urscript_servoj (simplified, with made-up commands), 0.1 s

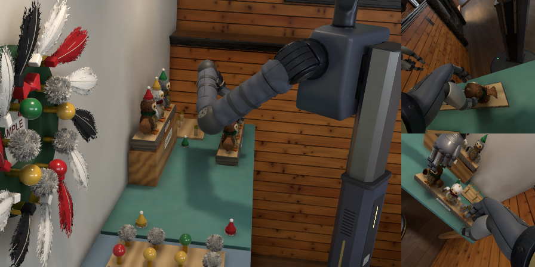R joints 64 74 -76 126 72 -49 10, 441 -219 208, 0 0 -100, 71 71 0, 14, tips 14 26 125, 15 68 125, 6 43 74, -10 41 66, -21 39 59. L joints 43 19 -45 93 82 -103 -70, 428 46 154, -2 2 -100, 62 79 0, 50, tips 15 -15 124, 23 -80 126, 6 -80 125, -10 -40 66, -21 -39 60. Torso joints 785. Base. Camera -634 1416 775, 62 -69 -37, -73 -68 5
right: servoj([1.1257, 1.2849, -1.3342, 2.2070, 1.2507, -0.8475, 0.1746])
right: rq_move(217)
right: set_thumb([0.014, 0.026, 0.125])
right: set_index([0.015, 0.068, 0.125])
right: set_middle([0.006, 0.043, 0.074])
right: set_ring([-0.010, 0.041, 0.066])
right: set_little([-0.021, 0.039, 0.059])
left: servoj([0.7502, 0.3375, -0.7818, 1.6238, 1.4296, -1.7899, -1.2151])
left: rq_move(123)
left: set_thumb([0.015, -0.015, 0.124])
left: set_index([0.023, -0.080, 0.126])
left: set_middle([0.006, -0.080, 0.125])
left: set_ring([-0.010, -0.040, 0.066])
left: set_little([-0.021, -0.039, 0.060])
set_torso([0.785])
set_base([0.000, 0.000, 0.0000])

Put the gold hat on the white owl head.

right: servoj([1.1267, 1.2846, -1.3336, 2.2095, 1.2491, -0.8499, 0.1779])
right: set_thumb([0.015, 0.027, 0.125])
right: set_middle([0.006, 0.043, 0.073])
left: servoj([0.7671, 0.4244, -0.7910, 1.7250, 1.5015, -1.7570, -1.1268])
left: rq_move(137)
left: set_thumb([0.015, -0.016, 0.124])
left: set_index([0.023, -0.078, 0.125])
left: set_middle([0.006, -0.078, 0.125])
left: set_little([-0.021, -0.039, 0.059])
set_base([0.000, 0.000, -0.0001])
